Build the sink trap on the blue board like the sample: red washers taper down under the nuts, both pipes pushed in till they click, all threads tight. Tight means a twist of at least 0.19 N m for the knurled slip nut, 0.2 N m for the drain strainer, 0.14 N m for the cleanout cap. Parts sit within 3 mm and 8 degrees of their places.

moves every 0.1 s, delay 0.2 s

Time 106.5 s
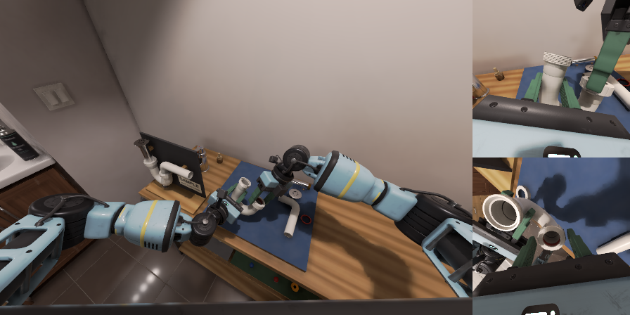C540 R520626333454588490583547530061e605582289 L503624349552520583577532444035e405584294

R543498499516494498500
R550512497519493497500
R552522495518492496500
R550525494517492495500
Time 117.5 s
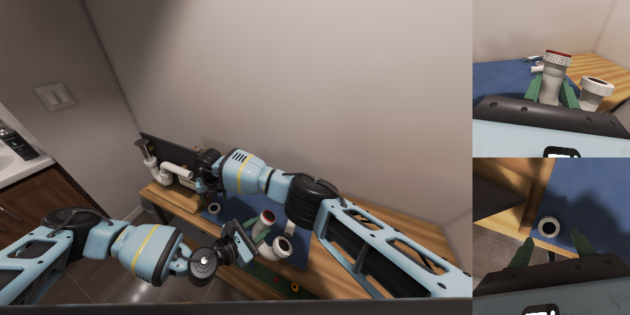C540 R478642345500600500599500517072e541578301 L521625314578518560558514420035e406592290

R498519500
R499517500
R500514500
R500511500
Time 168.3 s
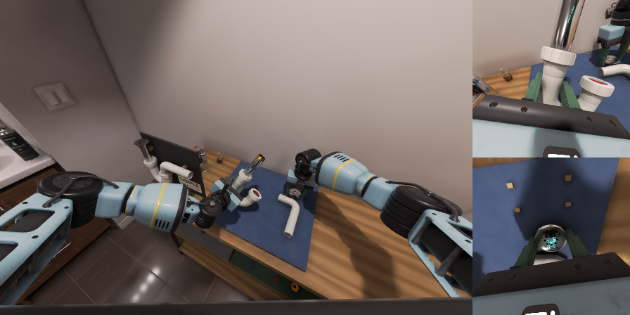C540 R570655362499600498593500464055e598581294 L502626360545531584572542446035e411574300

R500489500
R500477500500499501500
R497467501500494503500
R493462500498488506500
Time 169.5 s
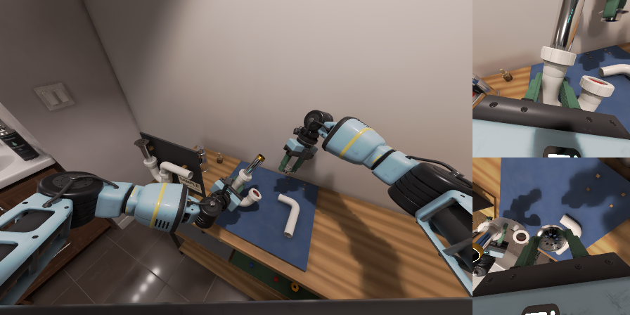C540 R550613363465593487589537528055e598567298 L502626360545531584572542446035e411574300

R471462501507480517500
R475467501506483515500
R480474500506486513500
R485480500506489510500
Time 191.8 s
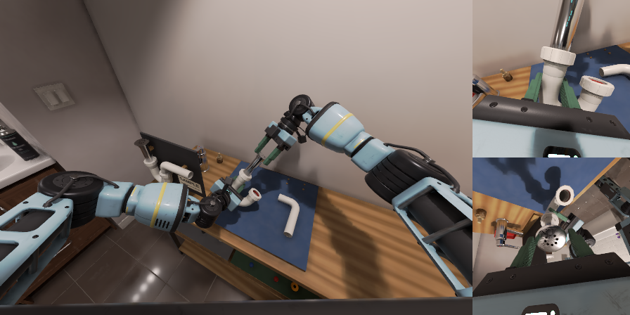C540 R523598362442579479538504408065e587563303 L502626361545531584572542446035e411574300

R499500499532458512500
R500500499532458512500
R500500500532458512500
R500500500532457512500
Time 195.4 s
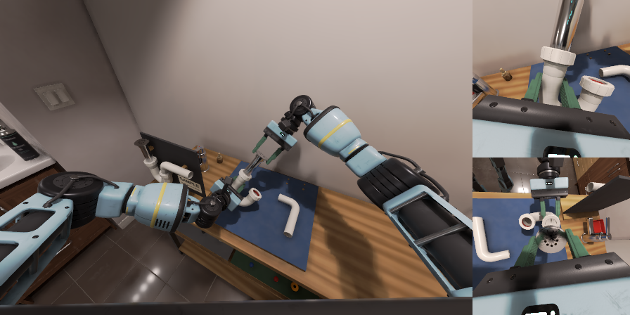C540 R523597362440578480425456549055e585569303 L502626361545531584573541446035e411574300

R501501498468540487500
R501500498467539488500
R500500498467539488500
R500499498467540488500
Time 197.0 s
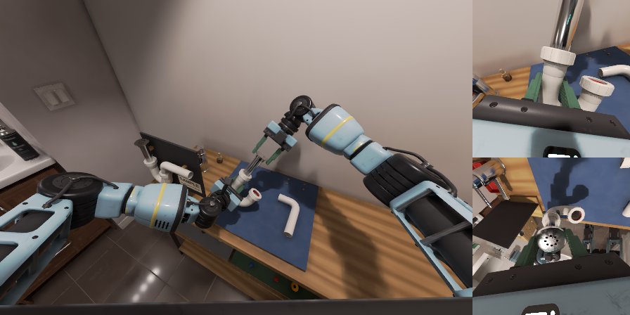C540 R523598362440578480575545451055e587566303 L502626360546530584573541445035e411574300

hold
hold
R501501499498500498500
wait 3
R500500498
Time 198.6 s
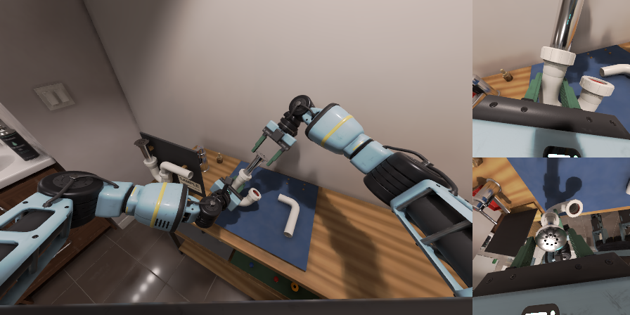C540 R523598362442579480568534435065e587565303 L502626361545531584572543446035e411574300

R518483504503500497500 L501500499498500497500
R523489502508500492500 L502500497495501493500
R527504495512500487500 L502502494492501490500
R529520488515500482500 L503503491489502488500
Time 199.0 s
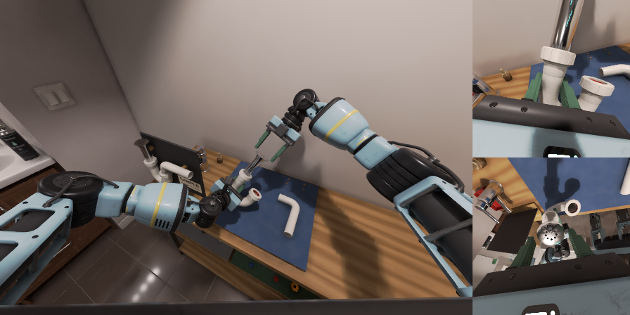C540 R527593363443580481569533436065e588562303 L502626360546531583573541445035e411574300

R529534482516500480500 L504504490487502487500
R529542478517500479500 L505504489487502487500
R529547475516500479500 L505505488487501487500
R527548473514500480500 L504506487487501488500
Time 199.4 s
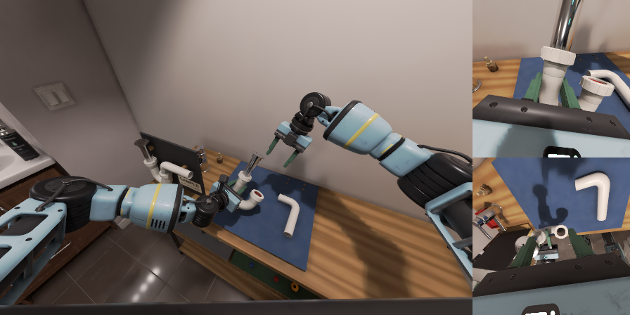C540 R540600358465594499577528442065e602562297 L503628357553536577577519439035e407576298

R526548473513500481500 L504506488488501489500
R524546475513500482500 L503506489488501490500
R521541478511500483500 L503507490489501491500
R518536480510500484500 L502506492490501492500
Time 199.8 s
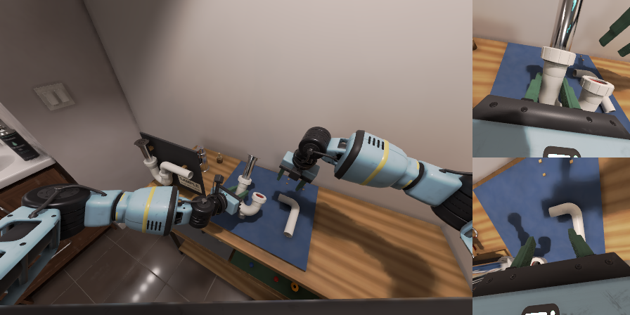C540 R552621347495598521583515447065e614567287 L505631352561540569577493436035e404579296

R515530484509500486500 L501506493491500493500
R512524487507500489500 L501504495493500495500
R507514491504500493500 L501503496495500497500
R503506496502500497500
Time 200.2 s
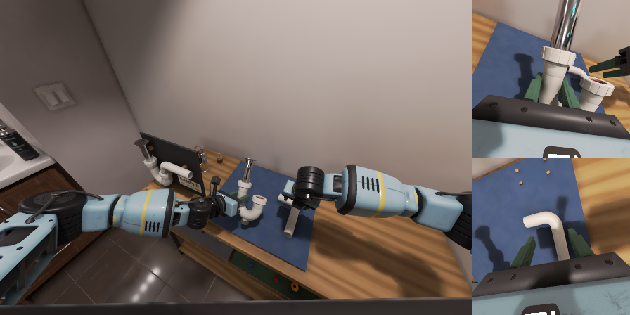C540 R560637338518592536586503449065e617573283 L506634348566543562574473439035e402581294

hold
hold
hold
hold
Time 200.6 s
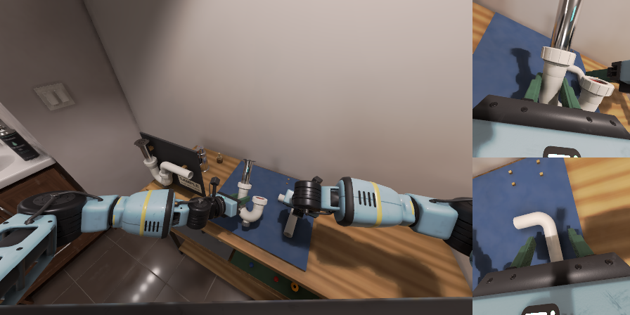C540 R562641336524589539586500449065e617576282 L507635347567544560574469440035e402582294

hold
R501508504500499499487
R502517507
R502520507500499500500
R502518506
R501517504500499500500
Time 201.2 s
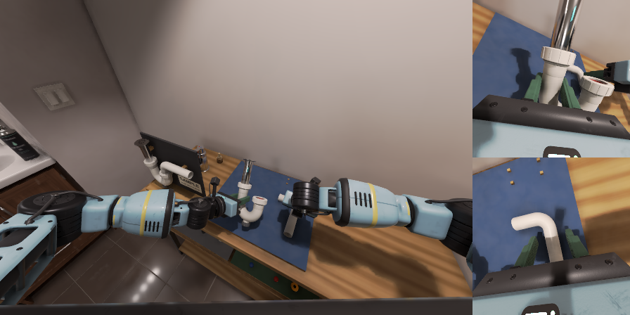C540 R562645338524589539586499450052e616577282 L507635347567544560574469440035e402582294

R501515503500499500500
R501511503
R502509502
R501505501
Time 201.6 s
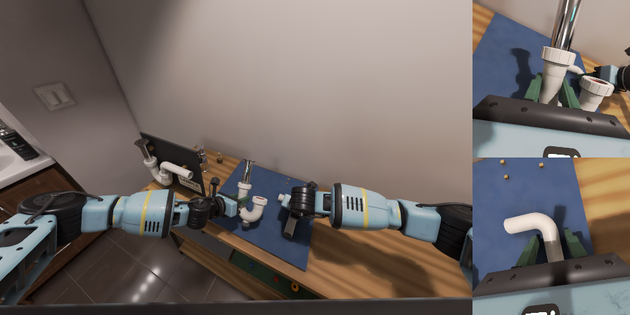C540 R563651339523589539587499451052e614580282 L507635347567544560574469440035e402582294

hold
hold
R500500500500500500460
R500500500500500500460
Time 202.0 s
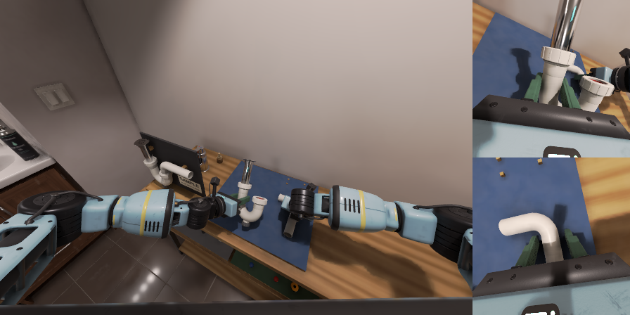C540 R563654340523589539587499451052e614581282 L507635347567544560574469440035e402582294

R500500500500500500460
R500500500500500500468
hold
hold
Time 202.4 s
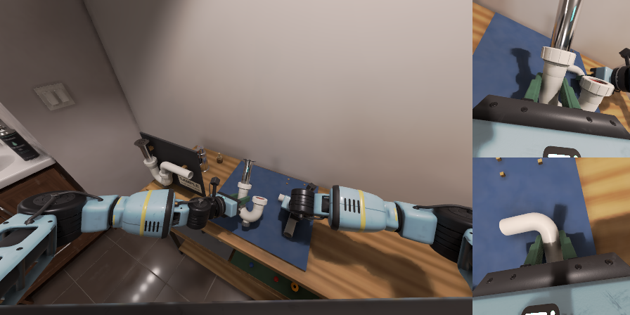C540 R563654340523589539587499451031e614581282 L507635347567544560574469440035e402582294

R500488500e503491502
R500475500
R500464501500497499500
R497459501500492496500
R491457504499479490500
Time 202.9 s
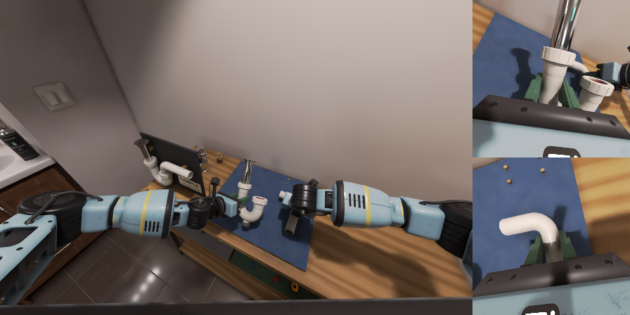C540 R563647340523589540587499451031e615578283 L507635347567544560574469440035e402582294

R485459507499466483500e495474513
R478461509499461479500e489473517
R474462509500461477500e485474519
R471464509500461476500e481474520
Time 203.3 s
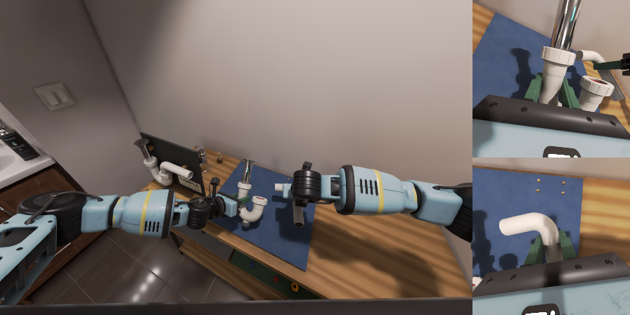C540 R558629343523585548597481486031e616569286 L507635347567544560574469440035e402582294

R470465509499463475500e478473519
R469466508499465474500e475472518
R470470507500466474500e475472515
R475477505500471476500e477476512
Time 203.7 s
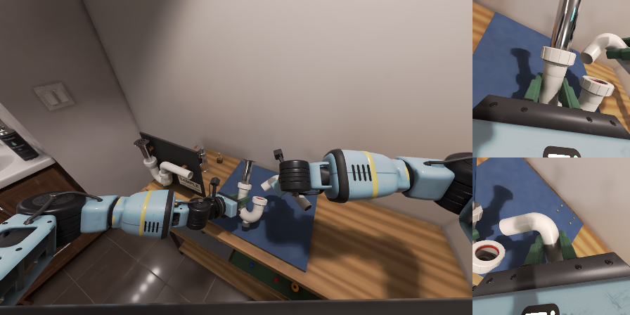C540 R546613347523577560576448539031e608557294 L507634347567544560574469440035e402582294

R479480504500476479500
R483485503500481483500
R488489502500485487500
R494494501500491492500
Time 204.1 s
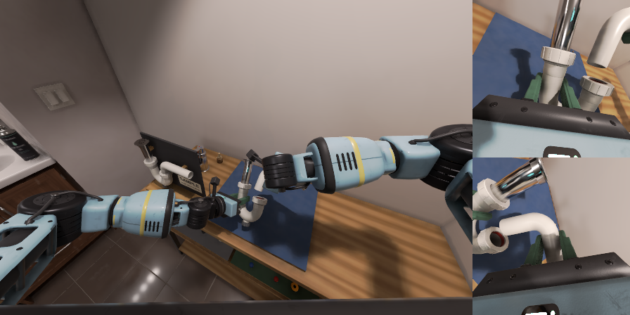C540 R535603349522570568533429562031e598547300 L507635347567544560574469440035e402582294

hold
hold
hold
hold
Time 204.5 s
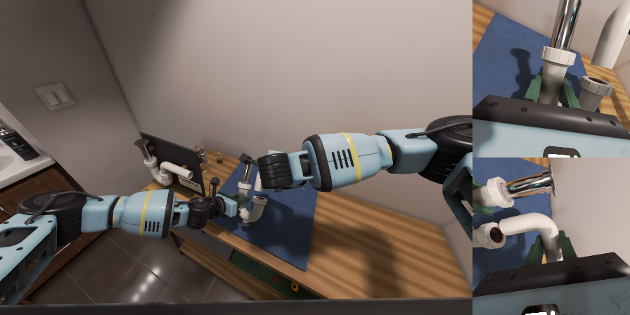C540 R533601350521568571518426565031e595543301 L507635347567544560574469440035e402582294

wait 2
R504503495501501500500
R507506490501501499500
R505508489
R501509490
R499509492
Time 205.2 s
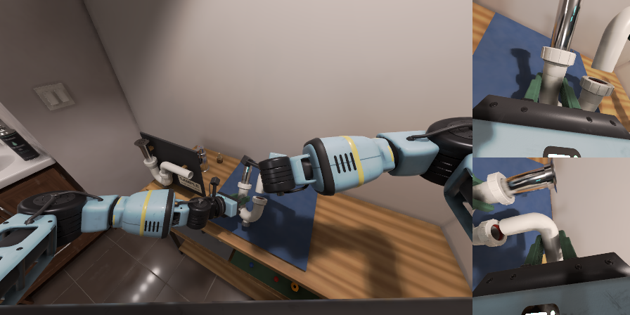C540 R534602348522567571519426564031e596544300 L507635347567544560574469440035e402582294

R497508494
R498506495
R499504496
R499501498
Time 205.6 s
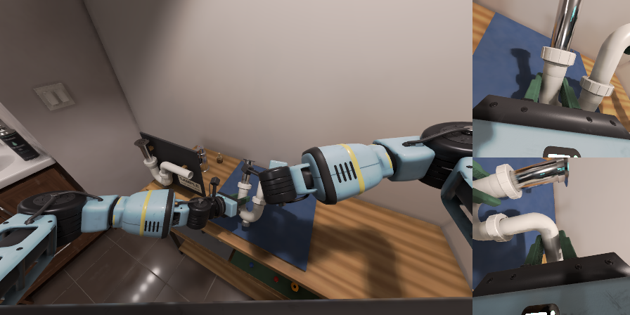C540 R534606344522567571519426564031e595546301 L507635347567544559574469440035e402582294

hold
hold
hold
hold
R500501499
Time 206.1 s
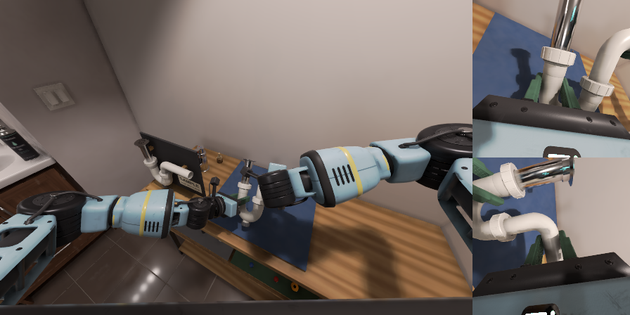C540 R534607343522567571518426564031e595547301 L507635347567544559573469440035e402582294

R499502497
R499504496
R498504496
R499504496
R498505495
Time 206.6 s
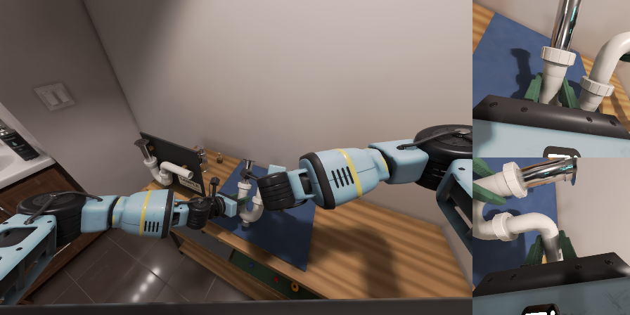C540 R534608342522567571519425564031e595548301 L506635347567544559573469440035e402582294

R499505495
R498504495
R498504496
R498504496
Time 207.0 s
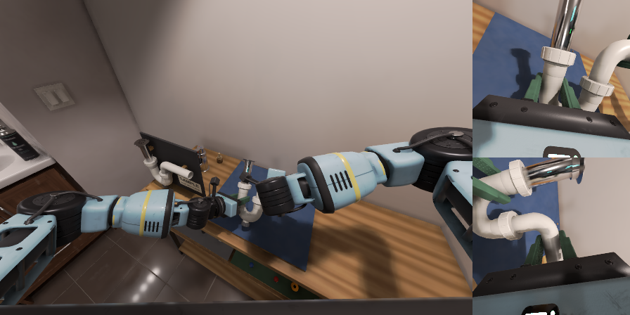C540 R533610341522567571518426564031e594549301 L507635347567544559573469440035e402582294

R499504496
R499504496
R499504496
R498504495
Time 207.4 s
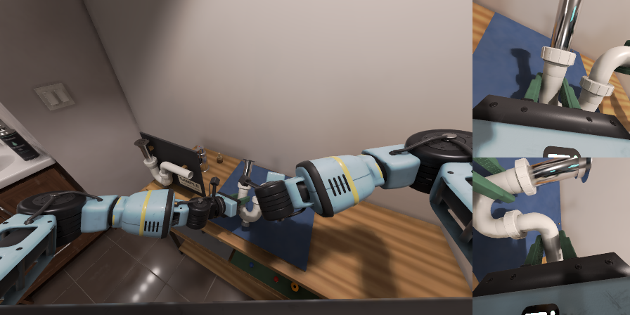C540 R533612339522567571518425564031e593550302 L506635347567544559573469440035e402582294

R498505495
R498506495
R498507494
R497507493
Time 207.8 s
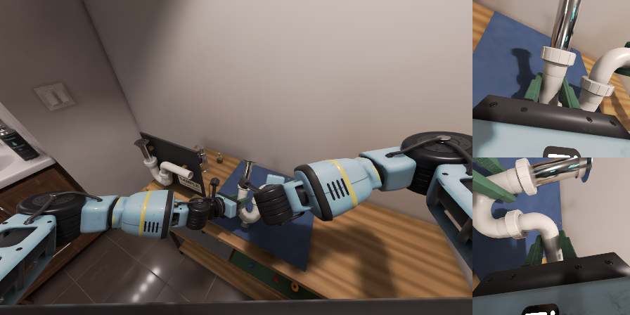C540 R532613338523566572519425563031e593552302 L506635347567544559573469439035e402582294

R497508493
R497509492
R497510492
R497510491e496501502
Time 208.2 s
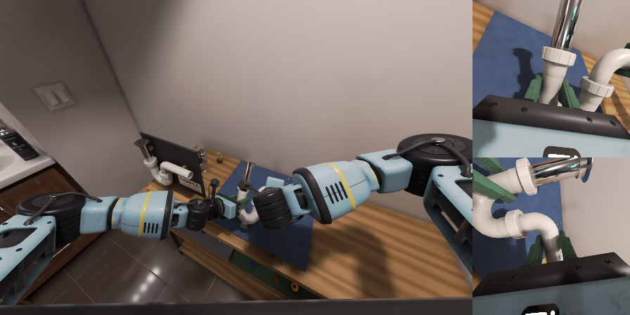C540 R532614337523565572521424562031e592553302 L506636346567545559573470439035e402582293

R496511491e495500502
R495511491
R495511491
R500500500499500500500 L500500499500500500500
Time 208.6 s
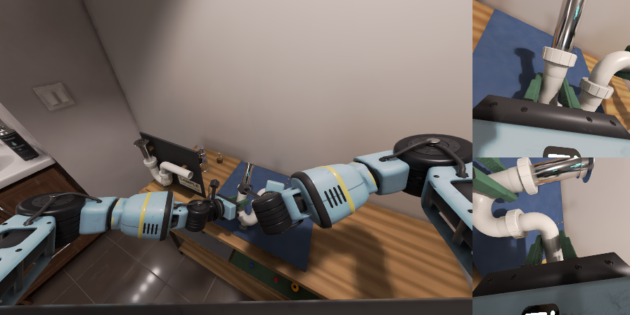C540 R532616335524564573522423560031e591553303 L505637346567545559573471439035e401582293

L501499500
hold
hold
hold
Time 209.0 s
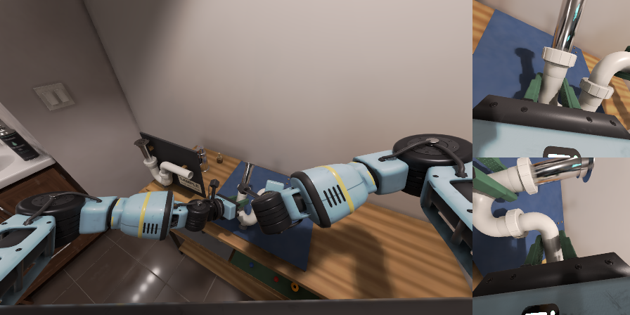C540 R532616336524565572522424561031e591553303 L505637346567545559573471439035e401582293

hold
R501497502
R501495503
R501496503
L499501499
hold
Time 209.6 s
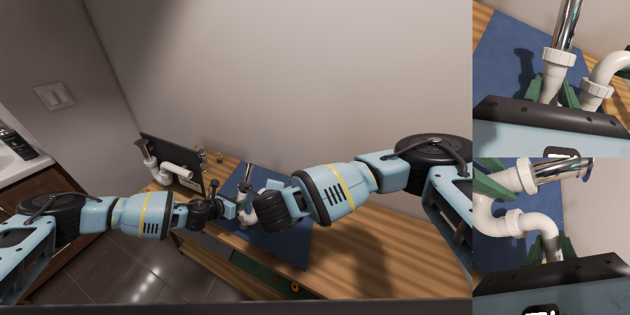C540 R532615336524565572522424561031e591553303 L506637346567545559573471439035e402582293

hold
hold
R500500500500500500500
hold
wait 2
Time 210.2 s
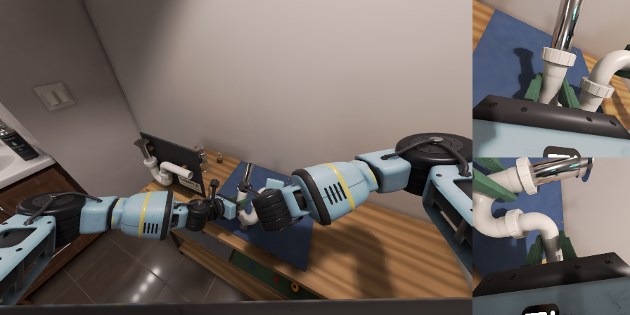C540 R532615336523565572521424562031e591552303 L506637346567545559574470439035e402582293

R500499500500500500526
hold
hold
hold
hold
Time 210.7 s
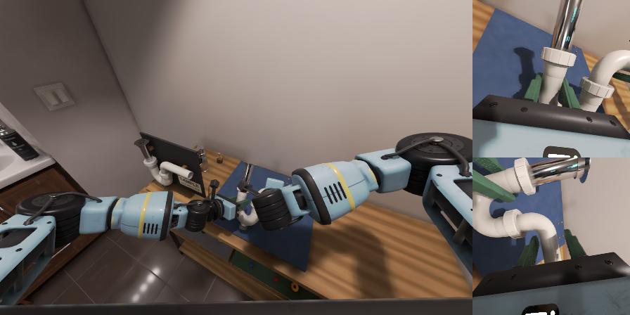C540 R532615336523565572521424562056e591552303 L505637346567546559573471439035e401582293

R499494494502500500500
R497486486e494490502
R494479479e489476503 L500499499498499500500
R494475476501501501500e485466503 L500501499495497502500
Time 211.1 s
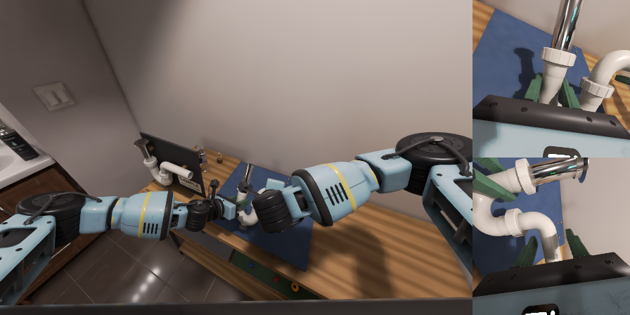C540 R531613334523564573521423561057e591552302 L505637346567546559573471439035e401582293

R501472485501502501500e494468499 L501503497489494505500
R509474498501503502500e509477494 L502508494482490509500
R517473511501504503500 L503509493479487512500
R522473519501504503500 L504510491478486513500
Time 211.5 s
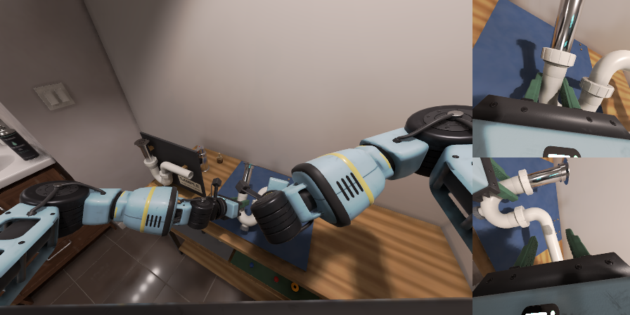C540 R531602327524563574523423559057e587540303 L506638345560556557579467448035e405577297

R525474525502503502500 L503511490479485513500
R527473529502503502500 L503509491481484513500
R527473531502503503500 L503508492482483514500
R527475531502503503500 L503507493484483514500
